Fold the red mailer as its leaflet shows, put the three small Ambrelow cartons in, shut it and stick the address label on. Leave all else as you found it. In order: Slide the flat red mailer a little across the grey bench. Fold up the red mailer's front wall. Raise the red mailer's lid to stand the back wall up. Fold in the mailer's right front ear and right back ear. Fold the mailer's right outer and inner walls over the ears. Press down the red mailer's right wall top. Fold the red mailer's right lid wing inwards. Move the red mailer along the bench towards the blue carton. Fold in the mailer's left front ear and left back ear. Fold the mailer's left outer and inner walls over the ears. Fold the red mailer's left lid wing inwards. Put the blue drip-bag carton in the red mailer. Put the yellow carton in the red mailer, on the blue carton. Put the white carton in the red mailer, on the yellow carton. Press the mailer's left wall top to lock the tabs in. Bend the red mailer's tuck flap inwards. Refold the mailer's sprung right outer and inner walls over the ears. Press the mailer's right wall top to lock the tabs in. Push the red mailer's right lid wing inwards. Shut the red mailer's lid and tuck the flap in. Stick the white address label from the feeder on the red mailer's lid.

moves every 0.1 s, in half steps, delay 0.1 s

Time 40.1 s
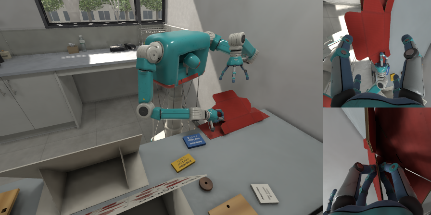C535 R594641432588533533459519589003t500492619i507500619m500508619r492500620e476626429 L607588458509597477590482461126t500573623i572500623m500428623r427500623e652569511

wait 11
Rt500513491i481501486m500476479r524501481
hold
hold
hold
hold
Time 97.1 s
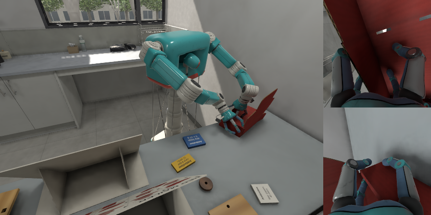C535 R608647405551560438529556578037t500475623i525500624m500525623r475500624e532580400 L623651451492597523590517459087t500551622i550500623m500450623r457500622e639594511

R503486510498504501500i504500500m500504500
R500474513506502506500t500497500i504500500r496500500
R496462516517502514500t500497500i504500500m500503500r496500500
R490452516525502522500
R488450516528502523500m500502500
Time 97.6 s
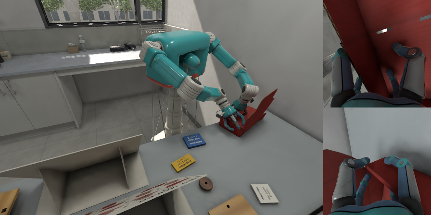C535 R607641408547567442526552581047t500469623i531500624m500530623r469500624e532576399 L623651451492597522590516460087t500551622i550500623m500450623r457500622e639594511

R489456514525500520500e497458482
R493468511519500515500e498468488
R497482505
R501494502503500503500
hold
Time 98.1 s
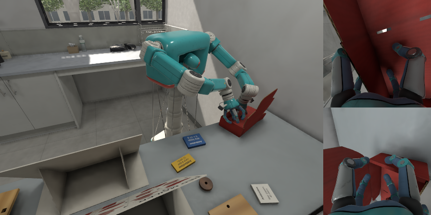C535 R604633411537581454521542589050t500468623i532500624m500532623r468500624e531567395 L623651451492597522590516460087t500551622i550500623m500450623r457500622e639594511

hold
R498498499505502496500 L499516511m500499500
R493498496511506495500t500499500m500501500 L499510511t500500501i501500500r492500501
R487496491520512490500 L498502509507494504500t500502501i503500500m500497500r489500501
R483492491527516486500 L495496504505486503500t500503501i504500500m500496500r489500501e503492497
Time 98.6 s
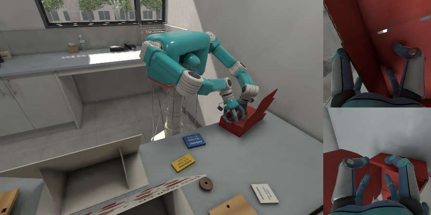C535 R604633411537582457524536590051t500468623i532500624m500532623r468500624e529568393 L623650452492597523590517460088t500551623i551500623m500450623r456500622e639594511

R479492492528516483500 L492496494500476500500t500504501i504500500m500496500r489500501e507486496
R479492492530516482500i501500500r499500500 L490498486497468497500t500501500i501500500m500498500
R479492492530518482500 L490500486495464497500r492500500
R479492492530518482500 L492506488495468497500t500498500i499500500m500501500r495500500
R479492492530516482500 L497514490498480499500t500499500
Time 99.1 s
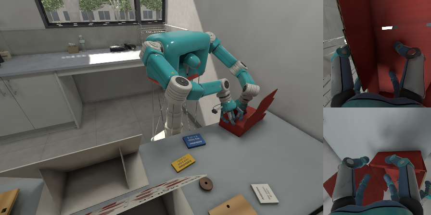C535 R598631409545586474542506590052t500467623i532500624m500533623r467500624e516571387 L621650449487598518597516483094t500554623i554500623m500446623r447500623e640593511

R478492490530516482500t500499500i501500500m500501500r499500500 L500524494502490499500
R480494489530516482500 L502526499r493500500
R482494489530516482500 L504526501r491500500
R482494489531518484500 L505526503507500502500r489500501
R482496489531518484500t500499500i501500500m500501500r499500500 Lr488500501
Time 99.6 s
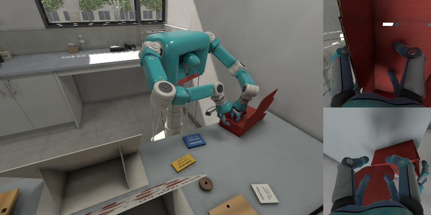C535 R593629408556582490554473580053t500467623i533500624m500533623r467500624e501575382 L621651447487598515598514489093t500553623i553500623m500447623r452500622e639594510

R486498488530516482500 Lr487500501
R492498486530516482500 Lt500500501r486500501
R499500482531516484500 Lr485500501
R508504477529516485500e470514503 Lr484500501
R515506473527516486500e480512504 Lr483500500
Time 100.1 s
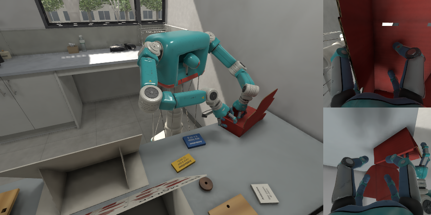C535 R590628405566575502559447561055t500466623i534500624m500534623r466500624e487580382 L621651447487598515598514489092t500553623i553500623m500447623r452500623e639594510

R520506469523514487500 Lr482500500
R532504459514508492500 Lr481500499
R542504458 Lr480500499
R547502477 Lr479500499
R545502503 Lr478500499
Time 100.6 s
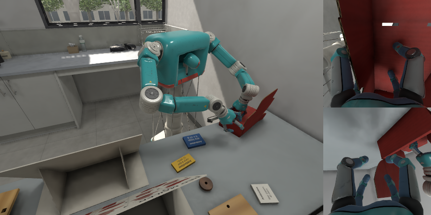C535 R598629396573568507558433546055t500466623i534500624m500534623r466500624e488581383 L621651447487598515598515489092t500552623i553500623m500447623r452500623e639594510

R527500521 Lr477500498
R509500531 Lr476500498
R493500540 Lr475500498
R484500544 Lr474500497
R490500549r501500499 Lr473500497
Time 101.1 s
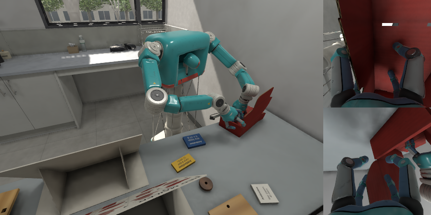C535 R601629404573568507558433546055t500466623i534500624m500534623r464500624e493584384 L621651447487598515598515488092t500552623i553500623m500447623r452500623e639594511

R502498549r502500499 Lt500501500r472500497
R518496551r504500499 Lr471500496
R531494547r507500499
R545494539r508500499 Lr470500495
R554492527r508500499
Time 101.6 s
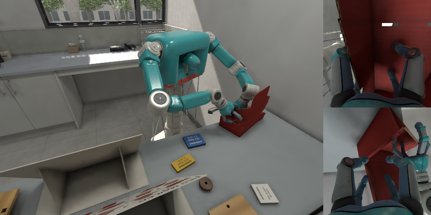C535 R603629416573568506559433546055t500466623i534500624m500534623r462500623e496589388 L621651447487598514598515488092t500552623i553500623m500447623r452500623e639594511

R558494514 Lt500501500r469500495
R559498503r506500499 Lr469500494
R555504488
R551506481r501500500 L501526504509498502500t500502500r468500494
R536506481r498500501 Lr468500493
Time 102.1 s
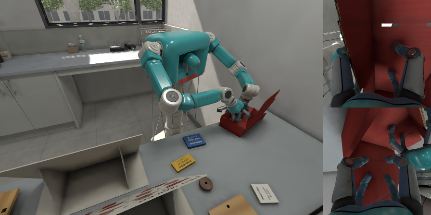C535 R617628417573568507558433546055t500466623i534500624m500534623r472500622e509589391 L621651447487598514598515488092t500552623i553500623m500447623r451500623e639594511

R523504485r496500501
R512502492r495500501 Lr470500493
Rr494500501 Lt500503500r475500494
Rr494500501 Lr482500496
Rr494500501 L498524507t500498501i495500500m500504500r511500504
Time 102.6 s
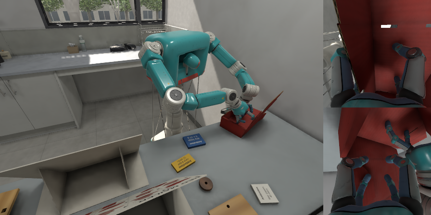C535 R621629415573568507558433546055t500466623i534500624m500534623r469500622e513588393 L622651447488598515599513489091t500551622i554500623m500447623r423500618e639594511

Rr493500501 Lt500494501i490500500m500510500r528500507
Lr530500507
Rr493500501
Lr526500505
Lm500501500
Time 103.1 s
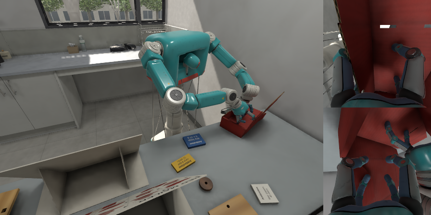C535 R621629415573568507558433546055t500466623i534500624m500534623r467500623e513588393 L622651446488598514599513490080t500549622i546500623m500456623r428500619e639594510

Lt500495501i497500500m500501500r524500504
Lt500494501i496500500m500502500r524500504
Lm500503500
Lt500494500i496500500
Lt500496500i499500500m500499499r519500503
Lt500497500i501500500m500497500r517500503
Rr495500500 Lt500499500i502500500m500495500r516500503
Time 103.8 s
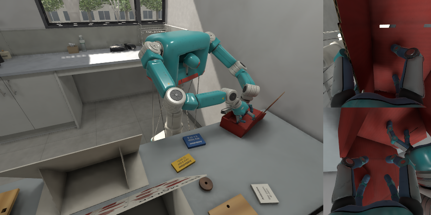C535 R621629415573568507558433546055t500466623i534500624m500534623r466500623e513588393 L622651446488598513599513490075t500547623i544500623m500459623r434500620e639594511

Li503500500r515500503
Lm500496500r514500503
Lt500500501
Li501500501
R498500499 Lm500498500r513500504
R485498507 Li501500500r513500503
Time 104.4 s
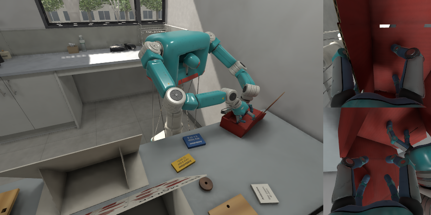C535 R621629415573568507558433546055t500466623i534500624m500534623r465500623e513588393 L622651446488598513599513490081t500547623i549500623m500452623r434500620e639594511

R471498515
R456498520
R445500519
R440500510r499500501
R442500501499498502500t500501500i499500500m500499500r503500501
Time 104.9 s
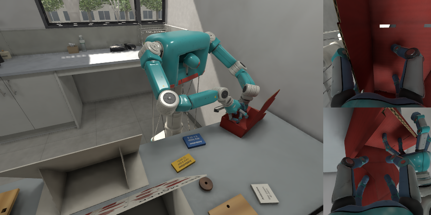C535 R610629419573568507558433546055t500466623i534500624m500534623r462500623e506590391 L622651446488598513599513490083t500547623i549500623m500451623r434500620e639594511

R456498499494490508500r505500500
R471498500488482516500t500502500m500498500
R483496505483478520500t500503500i495500499m500495499r505500499
R490496507481474520500t500501500i498500500m500499500r502500500 Lr512500503
R492498507482474522500t500501500m500499500r502500500
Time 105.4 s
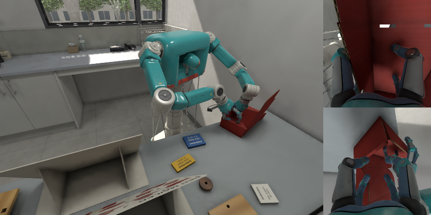C535 R601628420564576508558445560049t500468623i531500623m500531623r467500623e500585386 L622651446488598513599513490083t500547623i549500623m500451623r434500620e639594511

R492498507480474523500i499500500e535454491
R490498509480474523500t500501500i499500500r502500500e536454493
R490496507482474522500m500499500
R490496507482474522500t500504499i493500498m500494498r507500498
R492498509482474522500t500502500i498500500m500498500r503500500
